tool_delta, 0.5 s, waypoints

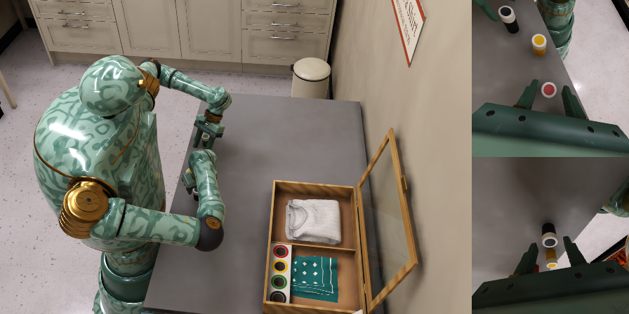R -150 1197 1000, -17 94 29, -88 -1 -47, 51. L -147 1195 1198, -36 85 -39, -74 -1 67, 47. Base. Camera 1261, -1 72 69, 100 1 0

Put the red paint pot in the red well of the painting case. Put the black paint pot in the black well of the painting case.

R505500515500499500495 L490500515500500500500 B500500500
